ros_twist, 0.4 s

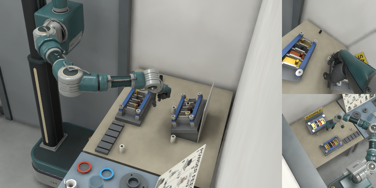R 604 -131 137, 2 0 -100, 19 98 0, 17, tips 15 24 124, 15 70 125, 7 43 74, -10 41 66, -21 39 60. Base. Camera 909 -1338 1170, -24 74 -63, 94 34 5

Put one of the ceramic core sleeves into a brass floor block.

twist: {linear: {x: 0.146, y: -0.115, z: 0.000}, angular: {x: 0.14, y: -0.09, z: -1.76}}
gripper: {position: 0.017}
thumb: {thumb_x: 0.000, thumb_y: 0.000, thumb_z: 0.000}
index: {index_x: 0.000, index_y: 0.000, index_z: 0.000}
middle: {middle_x: 0.000, middle_y: 0.000, middle_z: 0.000}
ring: {ring_x: 0.000, ring_y: 0.000, ring_z: 0.000}
little: {little_x: 0.000, little_y: 0.000, little_z: 0.000}
cmd_vel: {linear: {x: 0.000, y: 0.000}, angular: {z: 0.000}}
